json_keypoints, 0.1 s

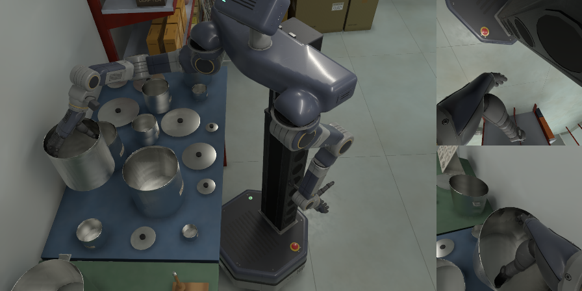R 585 -236 1148, -1 18 -98, 100 5 0, 96, tips 12 -21 116, 20 131 106, 4 131 108, -13 132 104, -30 124 84. L -209 193 646, -98 -1 -19, -19 0 98, 96, tips 15 21 118, 21 -115 119, 4 -115 120, -13 -116 117, -28 -113 96. Base. Camera 604 682 2051, -32 -55 -77, -82 57 -7
{"right": {"points": [586.0, -257.4, 1265.6, 527.5, -239.1, 1147.3, 643.3, -233.5, 1147.7], "thumb": [12.4, -20.8, 116.0], "index": [20.2, 130.8, 106.1], "middle": [3.7, 130.7, 108.1], "ring": [-12.7, 132.1, 103.7], "little": [-30.4, 124.1, 84.5]}, "left": {"points": [-91.6, 193.7, 668.7, -220.4, 192.9, 702.9, -198.5, 193.2, 589.0], "thumb": [14.9, 21.2, 118.1], "index": [20.9, -114.9, 119.4], "middle": [4.0, -114.9, 120.0], "ring": [-12.6, -115.5, 116.7], "little": [-28.0, -112.7, 96.2]}, "base": [0.0, 0.0, 0.000]}

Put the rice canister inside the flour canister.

{"right": {"points": [562.2, -240.5, 1291.8, 502.9, -224.2, 1173.6, 618.5, -214.6, 1173.8], "thumb": [26.8, -57.3, 79.8], "index": [22.8, 136.6, 101.7], "middle": [3.4, 145.4, 96.7], "ring": [-14.0, 137.5, 99.7], "little": [-36.4, 135.1, 63.5]}, "left": {"points": [-91.5, 193.7, 668.6, -220.3, 192.9, 702.7, -198.3, 193.1, 588.8], "thumb": [14.9, 21.4, 118.0], "middle": [4.0, -115.6, 120.8], "ring": [-12.6, -115.2, 116.5]}}
